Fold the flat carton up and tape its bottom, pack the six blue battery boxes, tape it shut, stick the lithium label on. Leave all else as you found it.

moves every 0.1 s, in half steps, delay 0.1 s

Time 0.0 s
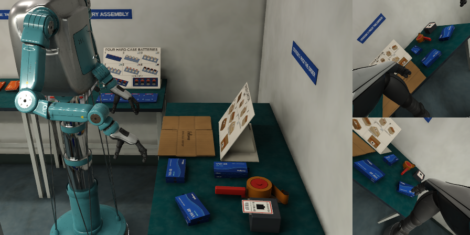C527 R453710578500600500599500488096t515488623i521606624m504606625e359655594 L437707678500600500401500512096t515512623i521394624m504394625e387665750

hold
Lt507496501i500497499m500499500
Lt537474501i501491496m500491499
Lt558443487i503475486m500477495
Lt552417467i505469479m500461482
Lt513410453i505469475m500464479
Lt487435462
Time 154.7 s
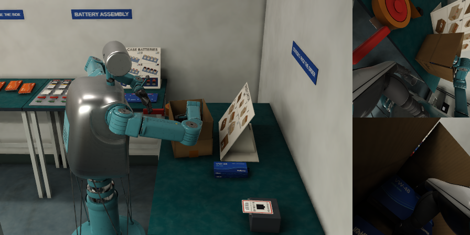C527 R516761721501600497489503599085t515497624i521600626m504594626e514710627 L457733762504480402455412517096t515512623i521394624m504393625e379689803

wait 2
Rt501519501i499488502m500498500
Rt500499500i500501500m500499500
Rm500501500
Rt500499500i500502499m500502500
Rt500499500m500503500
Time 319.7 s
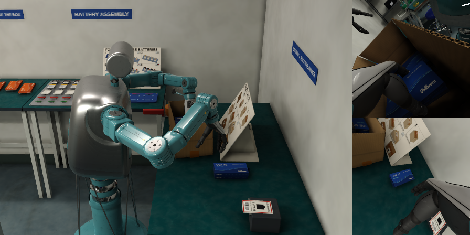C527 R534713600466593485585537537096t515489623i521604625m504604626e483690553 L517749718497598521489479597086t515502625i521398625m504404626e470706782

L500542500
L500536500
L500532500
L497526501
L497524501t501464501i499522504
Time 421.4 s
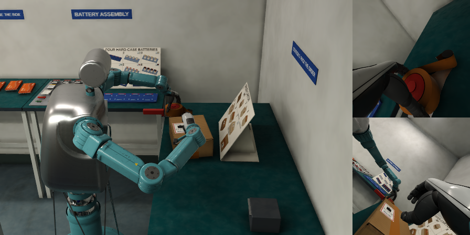C527 R511716656492567574493426567035t515522624i521572625m504572625e474718553 L497757796499600499444499417096t515518620i521390622m504392625e411698777

Lt500502497i500499499
Lt500500499i500502501
Lt503500500m500498498
Lt500499501i500501501m500497498
hold
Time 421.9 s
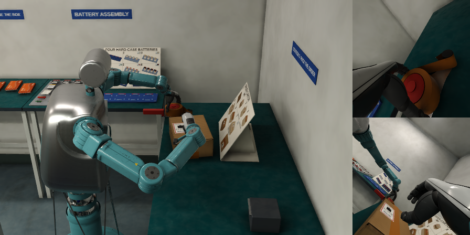C527 R511716656492567574493426567035t515522624i521572625m504572625e474718553 L497757796500600500444499417096t516519619i521389621m504390623e411698777

hold
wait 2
Lt500495503i500505503m500504503
Lt500490504i500511504m500510503
Lt500487504i500513504m500512503
Lt500495501i500501500m500512501
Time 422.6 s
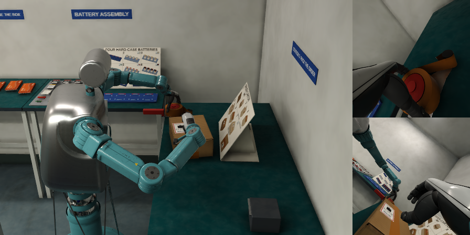C527 R511716656492567574493426567035t515522624i521572625m504572625e474718553 L497757796500600500444500417096t515514622i521392623m504394625e411698777

Li500502501m500501501
Lt500482504i499511503m500505501
Lt500468505i499522505m500510501
Lt501462504i499526505m500514501
hold
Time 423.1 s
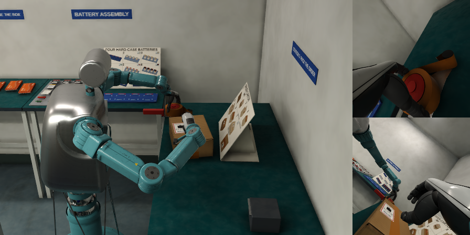C527 R511716656492567574493426567035t515522624i521572625m504572625e474718553 L497757796500600500444500417096t515512623i521393623m504396625e411698777

hold
R501472479479492505500 L500474500
R503444458455484511500 L501446498
R505430448444488513500 L499416487501494498500
R501436451443498515500 L494406470500486500500
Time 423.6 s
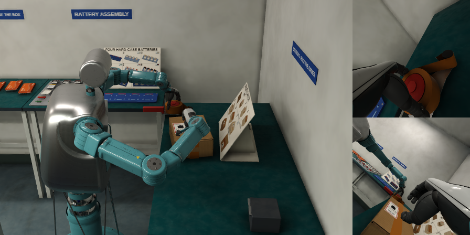C527 R511708649483583554491445583035t515522624i521572625m504572625e479703553 L497748795500600499446499416096t515512623i521393623m504396625e410696778

R502440456444510513500 L493406450500480500500
R501444458444518511500e507398509 L490410436500474500500
R500448460447526510500e501404509 L488412429502472501500
R500450461450532509500e496414511 L488412429502472501500
R501454464454538508500e490422509 L488414429500472500500
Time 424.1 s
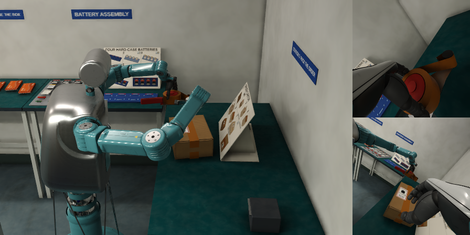C527 R511694636478597512512490599035t515522624i521572625m504572625e481678555 L494725780500600500466500406096t515512623i521393623m504396625e416692776

R503456465459540506500e488432508 L490416430499472502500e549464482
R501464468466538504500 L492426437499474502500e539434483
R501470475473532503500 L494436448499478502500e524408481
R500474478478530502500 L491442456499480502500
R498470476478538502500 L490434447500480500500e512396468
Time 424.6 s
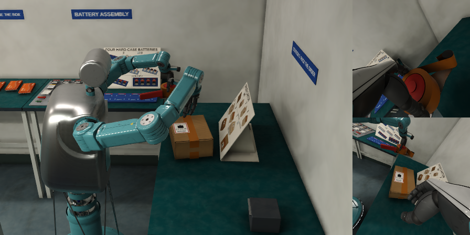C527 R512684628474596491543519588035t515522624i521572625m504572625e477664557 L492707765500600500487500401096t515512623i521393623m504396625e425675772

R501468470474548501500 L489426438500476500500e511382455
R502464467474552501500 L491440456500480500500e506412462
R500462466477554500500 L494468481t500463503e501460481
R501466468479556499500 L498494499
R503466469482554497500
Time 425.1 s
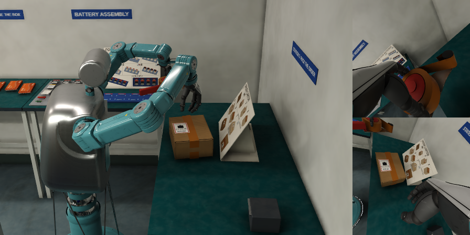C527 R512676619468593485577535553035t515522624i521572625m504572625e473653559 L490697756500600500499500400096t515512623i521393623m504396625e426658765

R502476477488538498500
hold
R498500499
hold
hold
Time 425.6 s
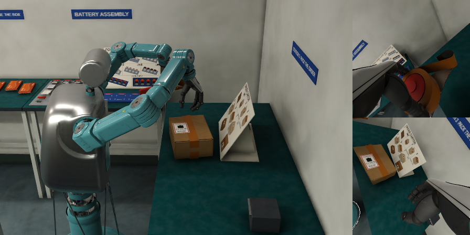C527 R512673616466593486585537537035t515522624i521572625m504572625e471650560 L490697756500600500499500400096t515512623i521393623m504396625e426658765

hold
hold
R499500497
hold
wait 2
B501499498
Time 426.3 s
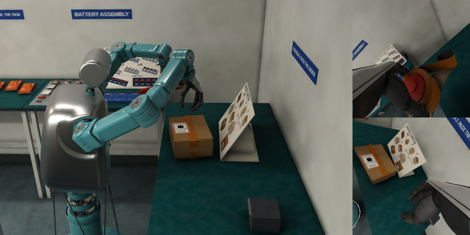C527 R512672616466593486585537538035t515522624i521572625m504572625e471650559 L490697756500600500499500400096t515512623i521393623m504396625e426658765

B503495490
B507490478
B511483465
B515477453
B518472443
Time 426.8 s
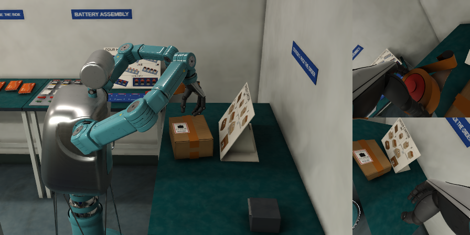C527 R514672597465593489588537529035t515522624i521572625m504572625e468650544 L507697738500600500489500401096t515512623i521393623m504396625e444658753

B521469435
B522466430
B522464427
B522463426
B522464427
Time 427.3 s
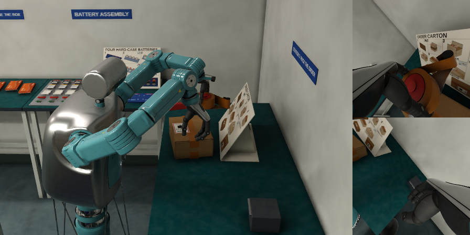C527 R511673545463593499593537504035t515522624i521572625m504572625e452650506 L541697683499600500463500407096t515512623i521393623m504396625e485658714

B521466431
B519470437
B517474446
B514479456
B510485468
